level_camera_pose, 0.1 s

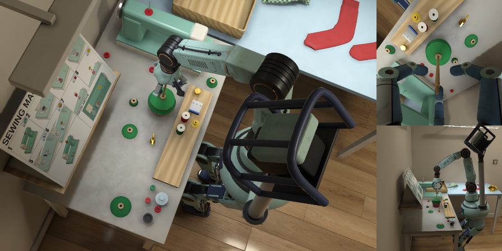R 118 1421 653, -1 100 0, -100 -1 2, 47, tips 0 -32 133, 27 15 132, -27 15 132. Base. Camera 1637, 13 93 33, 99 -14 0
R530855413499600500400499502047t500500500i500500500m500500500 B500500500

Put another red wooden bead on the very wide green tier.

R529846414500600501400500502048t500500501i501501500m499501500
